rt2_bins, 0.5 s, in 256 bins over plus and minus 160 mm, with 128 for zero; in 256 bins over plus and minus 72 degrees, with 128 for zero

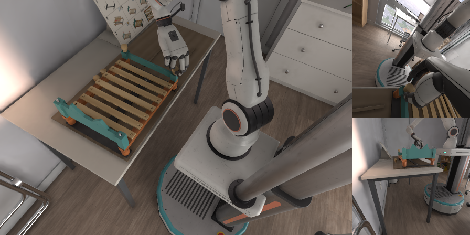R 429 -199 937, 1 0 -100, -92 40 -1, 34, tips 20 38 177, 34 94 178, 9 93 177, -13 57 85, -30 57 77. Base. Camera 81 421 1617, 24 -48 -84, -83 -55 8

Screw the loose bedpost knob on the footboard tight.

0 128 128 128 128 128 200 211 129 132 128 128 124 128 128 124 129 128 128 132 128 127 133 128 128 128
